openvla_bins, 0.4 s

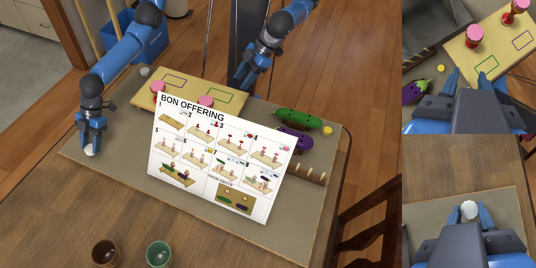R -385 45 994, -19 89 43, -90 -32 28, 41. L 142 -187 998, -45 66 60, -34 -75 57, 46. Base. Camera 1595, -3 -60 -80

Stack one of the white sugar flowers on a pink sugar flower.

168 76 128 128 123 122 98 128 128 128 128 128 128 125 128 128 128
